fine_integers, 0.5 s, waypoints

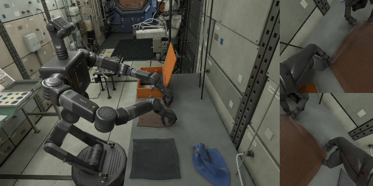R 621 -114 25, 0 0 -100, 96 28 0, 34, tips 15 22 125, 24 71 125, 6 71 125, -10 40 66, -21 39 59. L 636 90 25, 0 1 -100, -92 40 0, 0, tips 15 -36 125, 25 -48 125, 8 -48 126, -10 -43 56, -22 -42 51. Base. Camera 531 -920 797, -8 83 -55, 100 5 -7
62126,-11447,2461,-18781,-25177,23,3376,1541,2197,12457,2367,7057,12490,637,7089,12518,-997,4012,6623,-2138,3908,5927,63568,9026,2514,-17237,26220,92,0,1509,-3596,12504,2511,-4827,12506,754,-4848,12579,-1021,-4331,5589,-2193,-4190,5091,0,0,0

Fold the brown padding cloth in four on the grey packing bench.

62027,-11558,5375,-18781,-25178,23,3362,1537,2189,12431,2370,7046,12492,622,7145,12529,-1015,4030,6552,-2080,3917,5902,63563,9019,2517,-17235,26221,90,0,1729,-6087,11510,2022,-3732,12005,463,-3686,11902,-1021,-4373,5526,-2146,-4165,5141,-12,10,-4
